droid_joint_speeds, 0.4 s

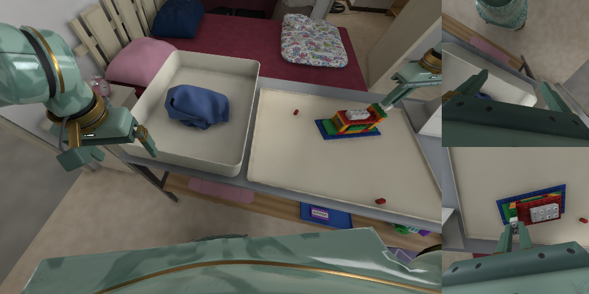R joints -51 120 33 59 144 -84 10, 516 -591 139, -1 0 -100, -2 100 0, 15. L joints 95 53 -76 138 137 -123 127, 357 193 195, 0 0 -100, 0 100 0, 110. Torso joints 255. Base. Camera 169 -6 513, 51 -4 -86, -8 -100 0

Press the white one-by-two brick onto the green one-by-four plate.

[-0.02, -0.01, -0.01, 0.04, -0.06, 0.09, 0.00, 0.93, 0.00, 0.00, 0.00, 0.00, 0.00, 0.00, 0.00, 0.00, 0.000, 0.000, 0.000, 0.000]
